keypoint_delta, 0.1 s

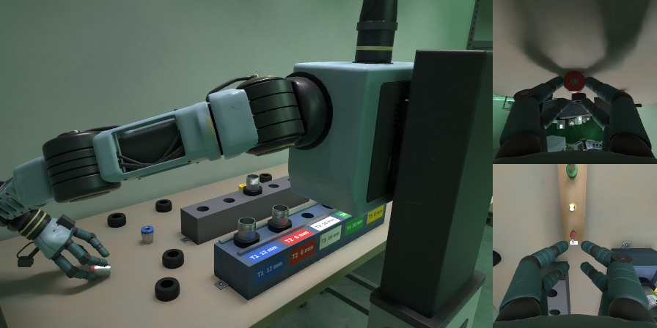R 302 374 1168, 0 100 0, 66 0 -75, 17, tips 18 -17 131, 19 17 131, -19 16 131, -19 -17 131. L -318 456 691, 68 70 19, -26 0 97, 27, tips 18 21 132, 19 -23 132, -19 -18 131, -19 18 131. Base. Camera 490, 1 31 95, 100 -2 0

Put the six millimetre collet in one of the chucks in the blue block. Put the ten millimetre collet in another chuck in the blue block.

R500500500503500497497500503t500500500i500500500m500500501r500501500 L500501500504500483495499517t500474485i500540474m500534477r500466477 B500500500
